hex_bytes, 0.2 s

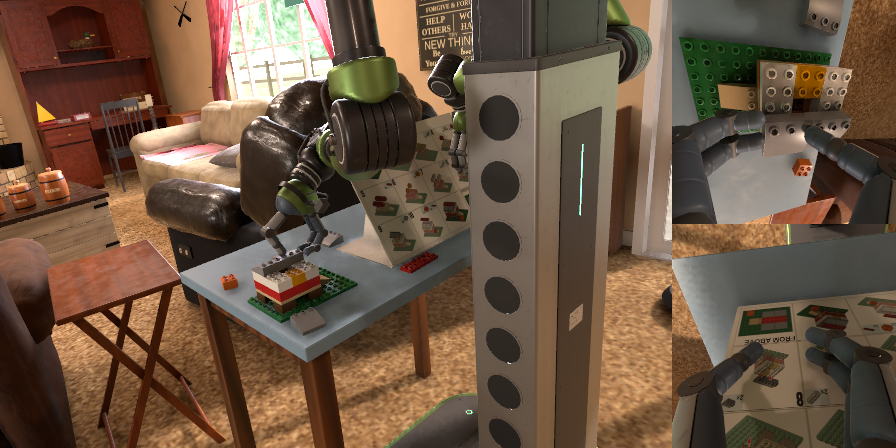R 301 310 1216, 0 100 0, -76 0 -64, 42, tips 0 -30 145, 12 30 146, -12 29 147. L -136 376 916, -21 96 -18, -75 -28 -60, 35, tips 0 27 129, 12 -25 130, -12 -25 130. Base. Camera 462, -4 33 94, 99 13 0

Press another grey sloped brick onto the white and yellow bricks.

800800800800800800A98800800800800800800800800800801805800800800800AE180080E7FF8007F28018007F2800800800800
